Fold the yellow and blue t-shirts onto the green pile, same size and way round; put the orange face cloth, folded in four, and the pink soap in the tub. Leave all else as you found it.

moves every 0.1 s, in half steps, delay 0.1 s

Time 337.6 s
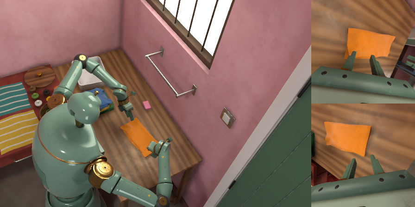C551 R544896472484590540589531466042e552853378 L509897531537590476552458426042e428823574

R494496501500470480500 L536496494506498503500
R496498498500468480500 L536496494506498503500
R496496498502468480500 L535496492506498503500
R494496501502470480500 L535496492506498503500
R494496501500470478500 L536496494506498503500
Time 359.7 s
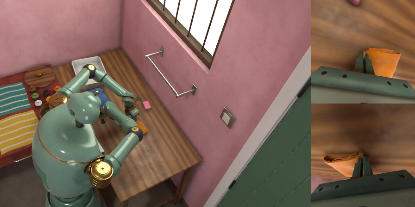C551 R498919529544589507444521580004e515851470 L514920545526596492559478422005e437841572

L502504498
R502502500
R502504500
hold
hold
R504492496502498502500 L502494496
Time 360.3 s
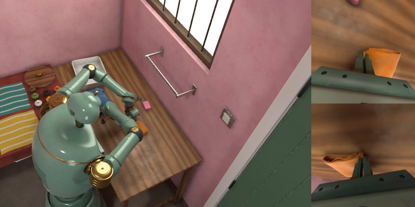C551 R498920529544589507444522580004e515851470 L514920545526596492559478422005e437841572

R507482493502498504500e521480492 L505484493500498502500
R511468489505496506500e531466487 L511470487502498502500
R512460485507494507500e538456482 L512460483502498504500
R514458480507496507500e542456477 L516456478
R518460478507498507500e541464473 L518460478502498504500
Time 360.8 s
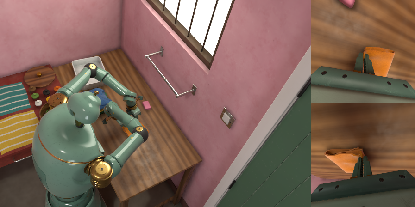C551 R501912526539591513440515579004e524843465 L517912541525597493560479423005e441837571

R519464476507498505500e543474469 L519462476504500504500
R521466472507500505500 L521464472506500503500
R523468469505500506500 L523468467506500503500
R525468469505500506500 L525468469504500504500
R525474467506500503500 L523474467505500506500
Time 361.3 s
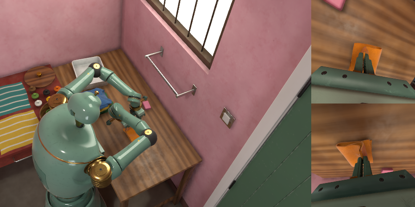C551 R507903519534592518439507579004e535837456 L523903534522598497561484422005e449831566

R525478467506500503500 L525478467507500505500
R528484465507500505500 L526484465509500505500
R530490462507500505500 L528490463509500505500
R530492460507500505500e536508446 L528494461507500505500
R526494463507500505500 L528494463506500503500
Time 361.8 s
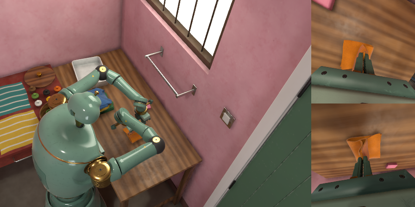C551 R514899509531592524438500579004e545836443 L531899525516599503561492421005e461827557

R523496469505502506500 L523494469506500503500
R516496480504502504500 L514496478506500503500
R502500498502500502500 L500500498500500500500
R488502515498500498500 L488502515493500495500
R475506529496500496500 L477506529489500491500
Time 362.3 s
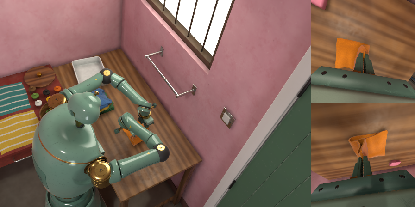C551 R517899506529592526439497579004e548836439 L533899521516599504562493421005e464827554

R472508533496500496500 L472508533489500491500
R472514533496500496500 L472514533489502493500
R473520531496500496500 L473520531491502493500
R473526531496498496500 L475524531491500493500
R475526529496498496500e468500540 L477526529489500493500
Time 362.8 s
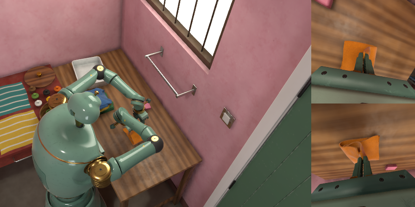C551 R510903515532592522439503579004e540838451 L526904530523597496560482422005e452832565

R480522522e472498533 L482522522491500495500
R486514516498500498500e480502522 L486516516494500497500
R493506507 L493508507
hold
L500498498500500498500
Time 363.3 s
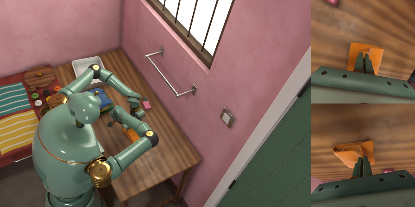C551 R507907519533592520439505579004e535838456 L523907534526596491560477423005e446836568

R498500498
hold
L498500500
R500500500
R498502502500500498500 L500504500
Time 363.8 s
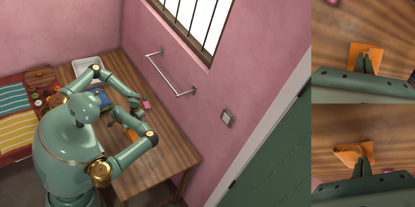C551 R507907519533592520439505579004e535838456 L523907534527596491560477423005e446836568

R499506506 L500508502498500498500
R497512508498500498500 L499512506496500498500
R495518511498500496500 L499514508496500496500
R495520513498500496500 L501518508496500496500
R495518511498500496500 L499520506496500496500
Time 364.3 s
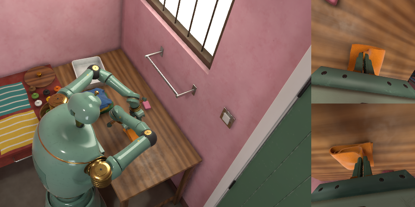C551 R506911521536592518439508579004e532840459 L523911536528595489559474424005e445839569

R495520509 L498520504
R495520507498500498500 L498518504
R496516504 L498516502
R496512504 L498512500
hold
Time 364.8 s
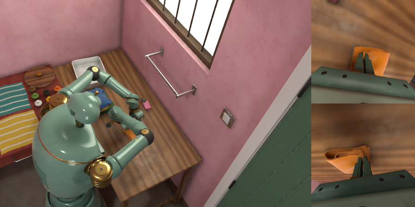C551 R505916523537592517439510579004e529843462 L523916537529595488559473424005e444842570

hold
hold
hold
R500500498498500498524 L500500500500500500524
hold
R500498500500500500500
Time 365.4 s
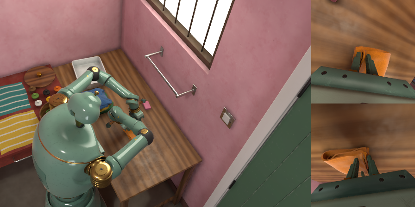C551 R505916523537591516439511579028e528843462 L523916537529595488559473424029e444842569

hold
hold
hold
R498496498 L498494500
R498488500 L498486502
R496476502502500502500 L498476502
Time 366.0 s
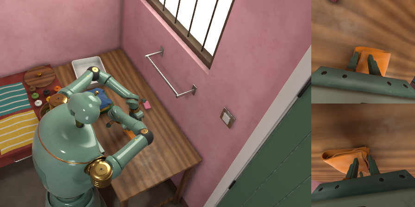C551 R505916523537592516439510579028e529842462 L523916537529595488559473424029e443842570

R494468501 L498468504
R492462501504500504500 L499462506502502500500
R490460501506500503500 L499460508504500502500
R492460501507500505500 L501460508506500503500e508464495
R492462499507500505500e511490489 L501460506507500505500
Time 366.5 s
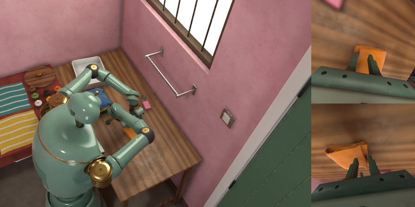C551 R503907524534592520439506579028e531837460 L522907539528595490559474423029e443835570

R494466499507500505500 L501464506504500504500
R494474499 L500474504504500504500
R496482500502500502500 L500484504
R498492498 L500492500
hold
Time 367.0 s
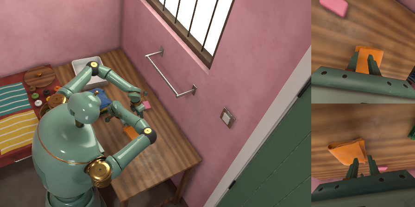C551 R502900524531592524439501579028e532835459 L523900540525596493559479422029e444831569

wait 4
R498500500
hold
hold
hold
R506492483500500502500 L503498494502500502526
